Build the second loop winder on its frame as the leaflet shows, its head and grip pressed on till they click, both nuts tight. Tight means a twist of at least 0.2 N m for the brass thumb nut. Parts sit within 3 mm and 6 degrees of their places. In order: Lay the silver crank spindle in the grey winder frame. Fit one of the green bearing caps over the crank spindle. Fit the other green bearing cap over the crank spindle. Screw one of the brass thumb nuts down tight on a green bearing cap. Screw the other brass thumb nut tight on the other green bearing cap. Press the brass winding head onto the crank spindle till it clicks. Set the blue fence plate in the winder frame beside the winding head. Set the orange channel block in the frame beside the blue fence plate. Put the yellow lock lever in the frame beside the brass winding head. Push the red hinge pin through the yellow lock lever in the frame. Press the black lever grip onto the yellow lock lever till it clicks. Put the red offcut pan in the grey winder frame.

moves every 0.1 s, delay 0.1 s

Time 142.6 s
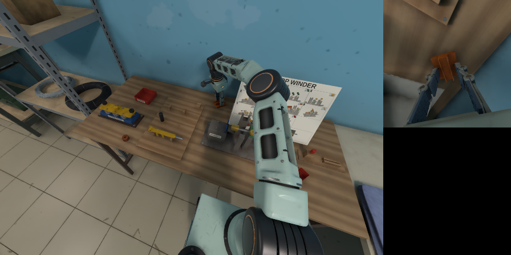C553 R545657420524597510462500593039e555568332

hold
hold
hold
hold
hold
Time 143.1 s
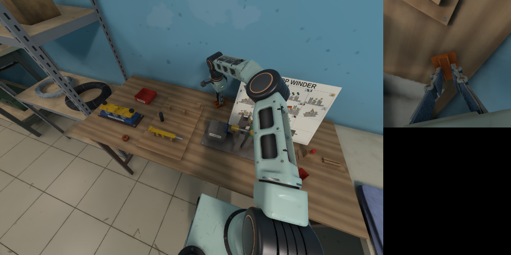C553 R545657420524597510462500593022e555568332

R500494500
R500487498
R497478490500503500500
R493471479500507501500e510472489
R490466468500511501500e513464484
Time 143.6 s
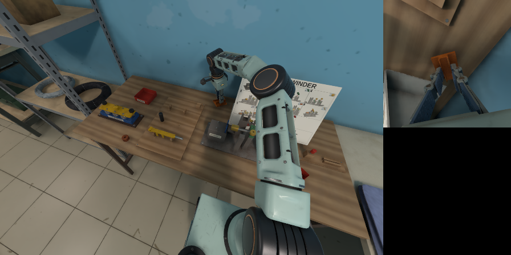C554 R544651417524597509465500594022e556564331

R490466460500513501500
R489468455499516501500
R490471454499517501500
R489474452499518501500
R490475450499519501500
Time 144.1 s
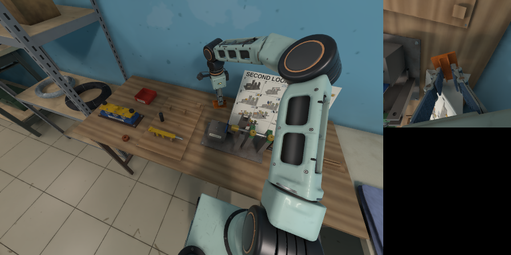C554 R539635394524597503493498600022e561543319

R490478451499518500500
R490481450498517500500e499473474
R490485449498516500500e499475473
R490489450499514499500e497476473
R492495460499511499500e496482479
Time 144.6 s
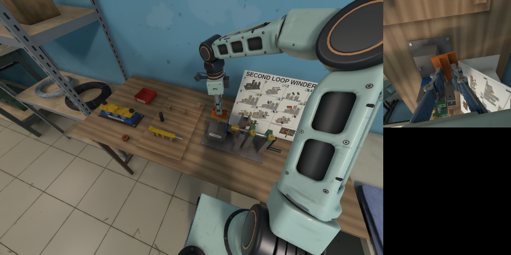C554 R534625367524597495524499597022e561525304

R494501471499508500500
R497505484499505500500
R499506492
R499504497499501500500
hold
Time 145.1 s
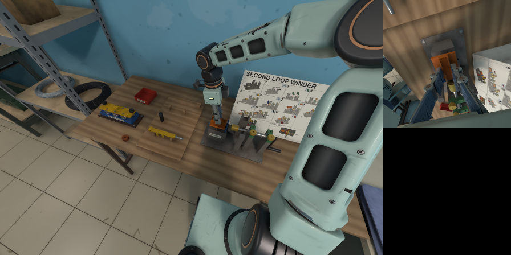C554 R531627355524597492534500594022e560519297

R499499500
hold
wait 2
R500499501
R500501501500499499500
R500503501
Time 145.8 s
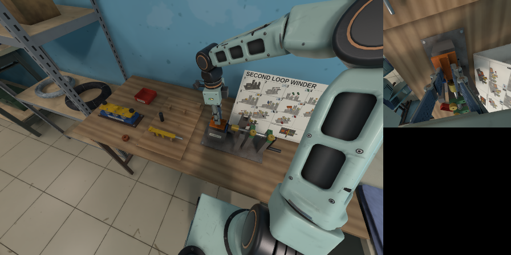C554 R531627355524597491535500594022e559520298

R500503500
R500503500
R500504500
R500504500
R500504500
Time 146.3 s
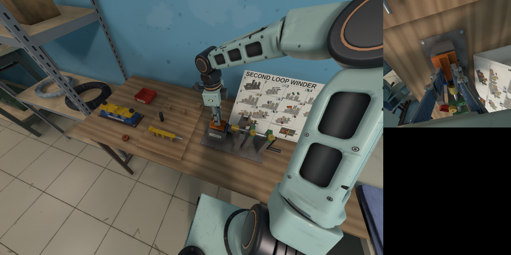C554 R531629356525596491534500594022e559521299

R500504500
R500504500
R500503500
hold
hold
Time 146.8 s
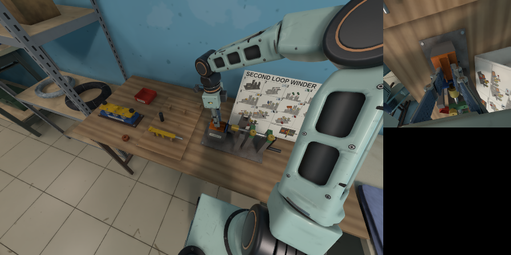C554 R531632356525596491534500594022e559522300

R500499500
hold
hold
hold
R500500500500500500512
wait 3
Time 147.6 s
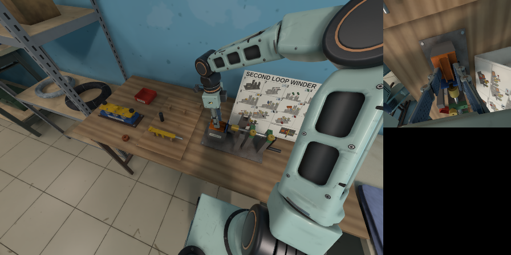C553 R531632356525596491534500594034e559522300

R500498500
R499491500
R496485500
R491482500
R481483501500500501500
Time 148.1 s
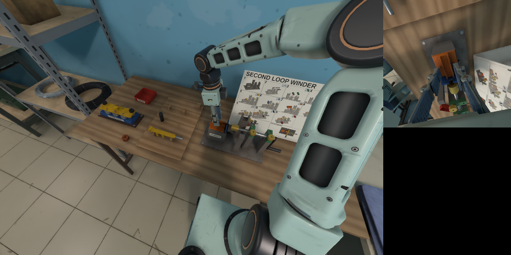C553 R530627356525596491534500594034e559520299

R466489501501500503500
R453496501502500504508
R445503499502500505500
R443507499502500506500e484510516
R444509499502500507500
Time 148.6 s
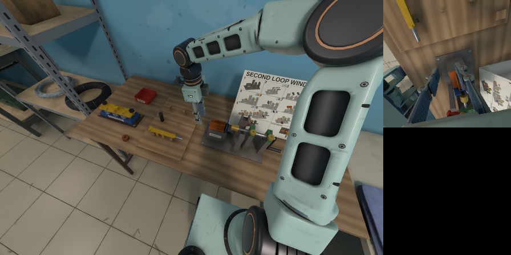C553 R507624356519598494534499594042e552521301

R444511499502500507500
R444513499502500507500
R445516499503500507500
R447518499503500507500
R451519499502500506500e479518515
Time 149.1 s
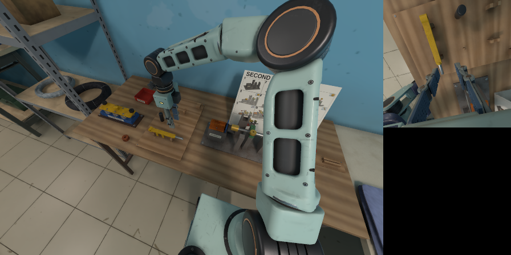C554 R477631356507600498534500594042e540528310

R457520499501500505500
R468519500501500504500
R482515500
R492511500501500502500
hold
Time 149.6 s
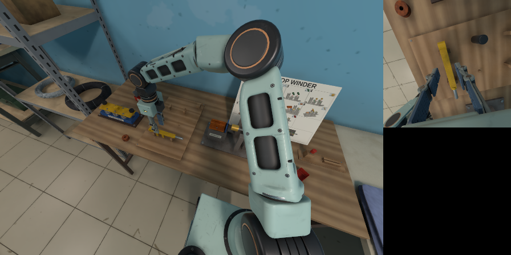C554 R459641355501600500534500594042e530536317

hold
hold
hold
R501505501
R501510501
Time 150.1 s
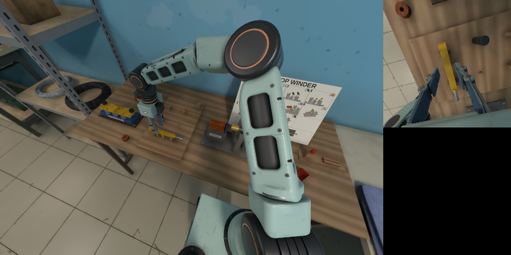C553 R459642356500600500534500594042e530536317

R501515501
R500518501
R500517501
R500512500
R500506499
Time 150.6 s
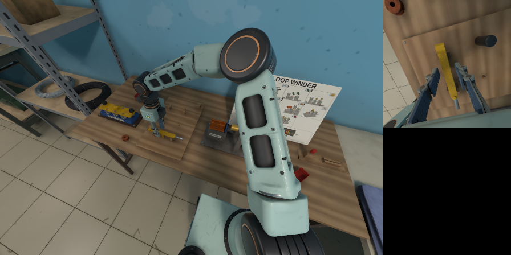C554 R459650356500600500534500594042e528540319

hold
hold
R500500500500500499460
R500500500500500499460
R500500500500500500460
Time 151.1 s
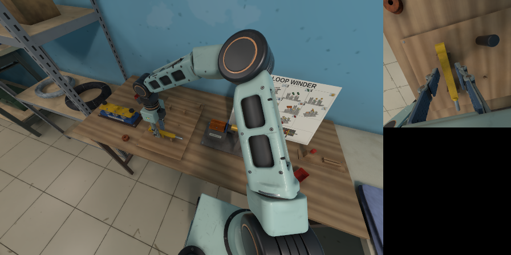C553 R459651356500600500534500594040e528540320

R501500501500500500465
hold
hold
hold
hold
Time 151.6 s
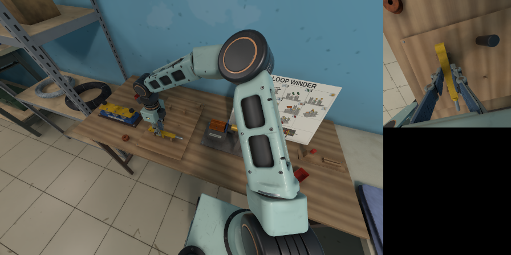C553 R459651356500600500534500594020e528541320

hold
hold
R500491500
R500481500
R504472499500503500500
R512467498500507500500e514482488
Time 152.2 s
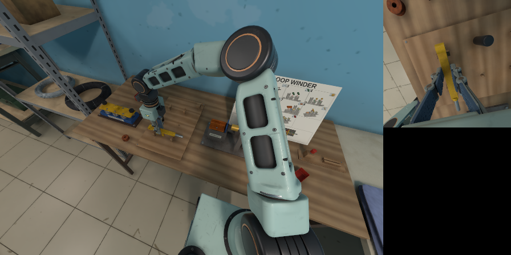C554 R460646356500600500535500594019e528539318

R527465497500513500500e524475482
R542466495500518500500
R551471495500522500500
R554475494499524500500
R556479494499526500500
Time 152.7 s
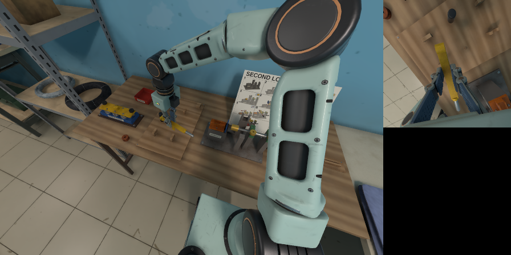C553 R479629354500600501562499578019e541524306

R558481494499528500500
R559483494499529499500
R558485494499529499500e513483466
R558487494499529499500
R560488494499529500500
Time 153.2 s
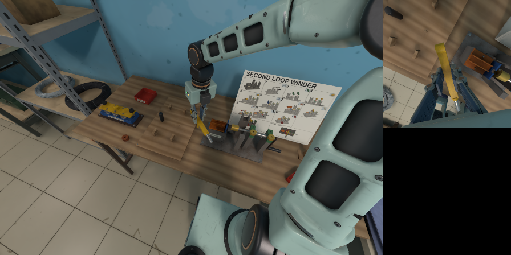C554 R511620350500600501594500534019e552511285

R559490494499527500500
R560491494499526499500
R560493494500525499500
R558496494500523499500
R550500495499518499500
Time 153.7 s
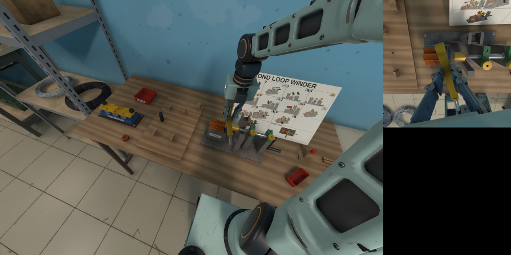C553 R544615347499600501599501484019e553505270

R539502496499513499500
R526505497500508500500
R514507498500504500500
R505505500500502499500
hold
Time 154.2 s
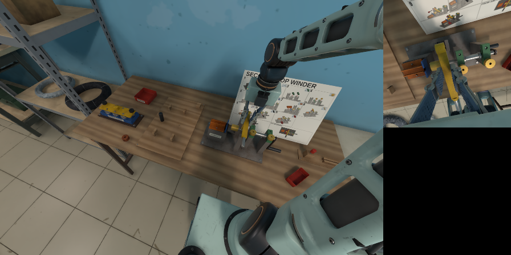C554 R559618345499600500594501466019e556505268

hold
hold
hold
R500500500499500502500
R500502500
R500504500499501501500
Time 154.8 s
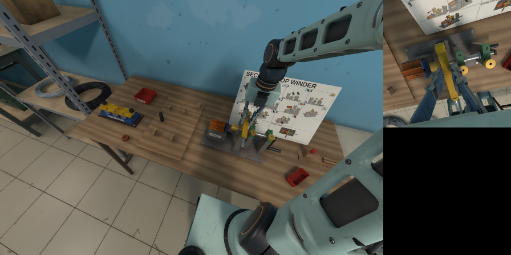C553 R559618345499600500594501466019e556505269

R499504500
R500504500
R500505500
R500505500
R500504499
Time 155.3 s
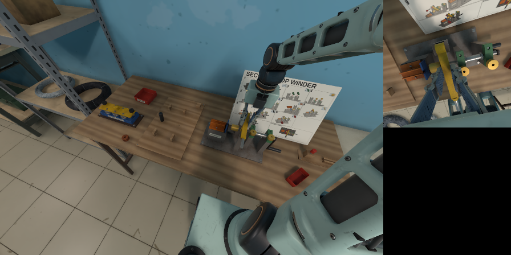C554 R559621345498600499594502465019e558506270

R500504499
R499505500
R499505500
R500504500
R500504499
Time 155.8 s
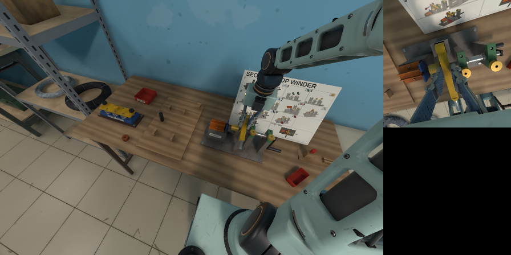C554 R559624345498600499594502465019e559507272

R500504500
hold
R500500500
hold
hold
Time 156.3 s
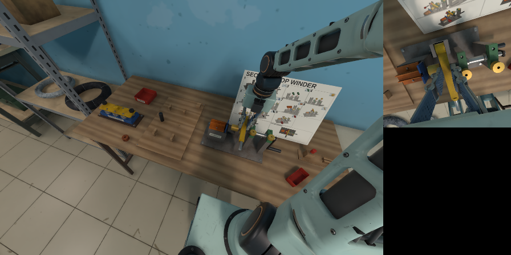C554 R559626345498600500594501465019e559507273

R500500500500500501511
hold
hold
hold
R500496500
